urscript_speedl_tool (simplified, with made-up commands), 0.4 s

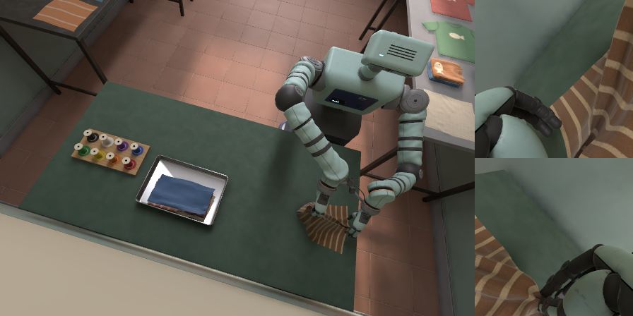R 367 864 189, 0 100 0, -32 0 -95, 0, tips 13 38 103, 18 49 104, 3 44 105. L 525 923 141, 0 100 0, 31 0 95, 43, tips 13 -11 104, 18 -67 105, 3 -68 105. Base. Camera 1754, 7 91 42, 100 -8 0

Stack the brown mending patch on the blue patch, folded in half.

right: speedl(in_tool([0.000, 0.000, 0.000, 0.00, 0.00, 0.00]), a=5)
right: rq_move(255)
right: set_thumb([0.000, 0.000, 0.000])
right: set_index([0.000, 0.000, 0.000])
right: set_middle([0.000, 0.000, 0.000])
left: speedl(in_tool([0.031, -0.002, 0.028, -0.01, -0.01, -0.04]), a=5)
left: rq_move(88)
left: set_thumb([0.000, 0.008, 0.000])
left: set_index([0.000, -0.010, 0.000])
left: set_middle([0.000, -0.007, 0.000])
set_base([0.000, 0.000, 0.000])
